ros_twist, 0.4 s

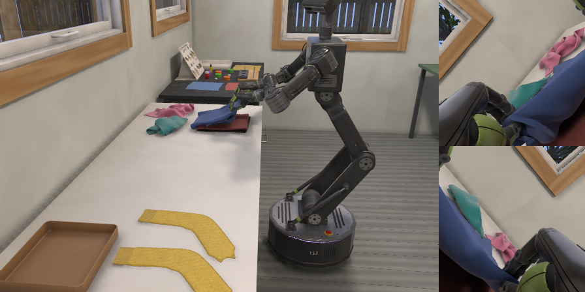R 477 -120 921, 55 -5 -83, 81 25 53, 2, tips 16 31 123, 22 47 125, 5 48 126, -13 48 122, -27 49 109. L 472 91 921, 54 5 -84, -82 25 -51, 0, tips 19 -49 120, 21 -64 126, 3 -58 127, -13 -52 122, -27 -54 109. Base. Camera 285 2097 1534, 12 -92 -38, -99 -13 0

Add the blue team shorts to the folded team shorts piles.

right_twist: {linear: {x: -0.056, y: -0.001, z: -0.067}, angular: {x: 0.00, y: 0.00, z: 0.00}}
right_gripper: {position: 0.000}
right_thumb: {thumb_x: 0.000, thumb_y: 0.000, thumb_z: 0.000}
right_index: {index_x: 0.000, index_y: 0.000, index_z: 0.000}
right_middle: {middle_x: 0.000, middle_y: 0.000, middle_z: 0.000}
right_ring: {ring_x: 0.000, ring_y: 0.000, ring_z: 0.000}
right_little: {little_x: 0.000, little_y: 0.000, little_z: 0.000}
left_twist: {linear: {x: -0.058, y: 0.001, z: -0.067}, angular: {x: 0.00, y: 0.00, z: 0.00}}
left_gripper: {position: 0.000}
left_thumb: {thumb_x: 0.000, thumb_y: 0.000, thumb_z: 0.000}
left_index: {index_x: 0.000, index_y: 0.000, index_z: 0.000}
left_middle: {middle_x: 0.000, middle_y: 0.000, middle_z: 0.000}
left_ring: {ring_x: 0.000, ring_y: 0.000, ring_z: 0.000}
left_little: {little_x: 0.000, little_y: 0.000, little_z: 0.000}
cmd_vel: {linear: {x: 0.000, y: 0.000}, angular: {z: 0.000}}
